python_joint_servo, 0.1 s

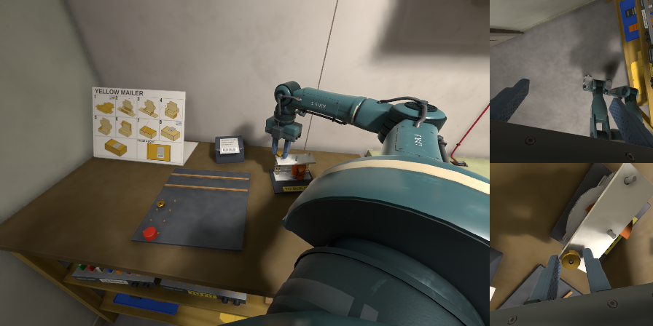R joints 57 88 -57 86 -91 90 85, 376 -573 116, 0 0 -100, -100 -3 0, 32. L joints -14 126 26 89 125 -98 14, 402 421 359, 0 0 -100, 0 -100 0, 110. Torso joints 378. Base. Head -48 37. Camera 88 -65 500, 53 -59 -60, -74 -67 0
right.servo_j([0.986, 1.540, -0.994, 1.496, -1.589, 1.564, 1.488])
right.gripper.move(0.032)
left.servo_j([-0.239, 2.195, 0.453, 1.548, 2.179, -1.717, 0.242])
left.gripper.move(0.110)
torso.move(0.378)
base.move(0.000, 0.000, 0.000)
head.move(-0.838, 0.645)

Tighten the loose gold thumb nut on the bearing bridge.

right.servo_j([0.972, 1.540, -0.980, 1.497, -1.590, 1.563, 0.948])
